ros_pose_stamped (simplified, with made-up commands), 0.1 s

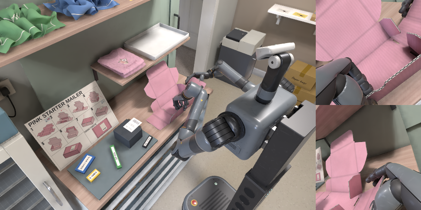R 597 -210 911, -24 88 -42, 96 28 4, 90, tips 5 -11 120, 28 94 126, 6 98 125, -17 100 122. L 491 -6 895, -16 -2 -99, -98 -14 16, 0, tips 16 -24 123, 23 -37 119, 6 -39 120, -13 -47 121. Base. Camera -212 749 1933, 55 -44 -71, -62 -78 0
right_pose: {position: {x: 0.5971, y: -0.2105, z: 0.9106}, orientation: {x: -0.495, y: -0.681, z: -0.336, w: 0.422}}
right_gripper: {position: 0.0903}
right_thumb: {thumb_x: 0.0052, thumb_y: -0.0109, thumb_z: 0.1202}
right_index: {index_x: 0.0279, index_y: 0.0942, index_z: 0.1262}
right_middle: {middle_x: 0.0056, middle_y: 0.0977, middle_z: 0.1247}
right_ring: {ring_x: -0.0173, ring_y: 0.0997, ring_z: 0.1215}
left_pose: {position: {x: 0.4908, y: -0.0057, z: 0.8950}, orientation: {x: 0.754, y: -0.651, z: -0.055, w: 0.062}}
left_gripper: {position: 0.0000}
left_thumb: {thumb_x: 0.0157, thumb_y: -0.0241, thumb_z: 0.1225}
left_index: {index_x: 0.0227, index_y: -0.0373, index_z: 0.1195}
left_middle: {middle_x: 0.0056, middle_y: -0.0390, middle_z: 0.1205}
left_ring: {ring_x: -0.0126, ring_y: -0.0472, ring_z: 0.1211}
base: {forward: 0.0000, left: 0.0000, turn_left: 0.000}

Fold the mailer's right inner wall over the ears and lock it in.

right_pose: {position: {x: 0.5983, y: -0.2011, z: 0.9046}, orientation: {x: -0.509, y: -0.665, z: -0.335, w: 0.433}}
right_gripper: {position: 0.0717}
right_thumb: {thumb_x: 0.0162, thumb_y: -0.0009, thumb_z: 0.1252}
right_index: {index_x: 0.0279, index_y: 0.0932, index_z: 0.1262}
right_middle: {middle_x: 0.0056, middle_y: 0.0967, middle_z: 0.1247}
right_ring: {ring_x: -0.0163, ring_y: 0.0927, ring_z: 0.1205}
left_pose: {position: {x: 0.4909, y: -0.0071, z: 0.8892}, orientation: {x: 0.753, y: -0.652, z: -0.058, w: 0.064}}
left_thumb: {thumb_x: 0.0194, thumb_y: -0.0464, thumb_z: 0.1164}
left_index: {index_x: 0.0216, index_y: -0.0298, index_z: 0.1152}
left_middle: {middle_x: 0.0056, middle_y: -0.0375, middle_z: 0.1197}
left_ring: {ring_x: -0.0127, ring_y: -0.0471, ring_z: 0.1211}
